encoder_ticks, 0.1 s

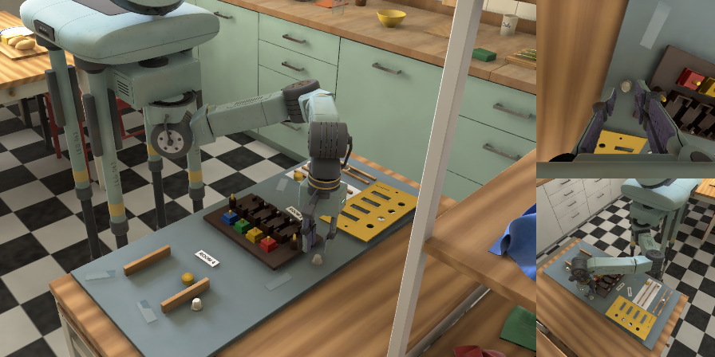R joints -47 107 80 88 73 100 25, 759 1 67, 0 0 -100, -94 -34 0, 30. Torso joints 567. Base. Camera 1330 -679 770, -62 58 -53, 67 74 1
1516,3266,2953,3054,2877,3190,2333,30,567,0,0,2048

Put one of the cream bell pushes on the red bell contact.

1511,3256,2962,3067,2886,3178,2329,24,567,0,0,2048
